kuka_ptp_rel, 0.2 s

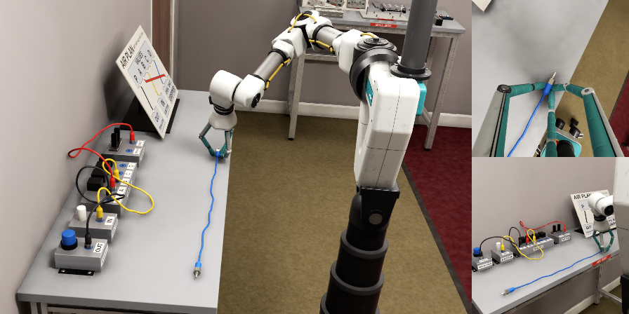R joints 87 70 -113 132 59 -89 -115, 425 -391 11, 4 -34 -94, -100 -4 -3, 11, tips 0 -20 199, 7 5 199, -4 5 198. Torso joints 385. Base. Camera 284 1252 894, 5 -88 -47, -99 -9 7

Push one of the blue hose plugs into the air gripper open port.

PTP_REL {A1 0.06, A2 0.06, A3 0.04, A4 0.13, A5 0.05, A6 -0.10, A7 0.02}
GRIP(7.1)
SET_thumb({thumb_x 0.0, thumb_y 10.2, thumb_z -3.9})
SET_index({index_x -12.1, index_y -6.7, index_z -6.4})
SET_middle({middle_x 11.7, middle_y -7.3, middle_z -6.2})
